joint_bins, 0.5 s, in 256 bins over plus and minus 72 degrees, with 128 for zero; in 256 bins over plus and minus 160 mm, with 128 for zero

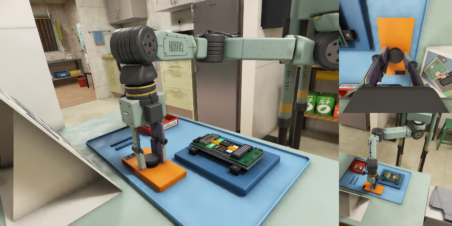R joints 62 95 -86 78 93 -96 -69, 779 -232 38, -1 -1 -100, 100 -8 0, 36. Torso joints 598. Base. Camera 1028 107 290, -65 -68 -34, -70 71 -9

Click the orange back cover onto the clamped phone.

134 135 136 145 137 121 140 57 128 128 128 128
